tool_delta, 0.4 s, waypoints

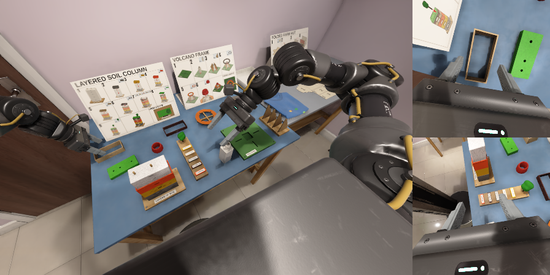R 38 366 302, -62 71 -34, -48 -1 88, 74. L -491 526 358, 28 94 20, 59 0 -81, 74. Base. Head -25 52. Camera 594, 0 79 62, 100 0 0

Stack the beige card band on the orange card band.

L492499550500500500500
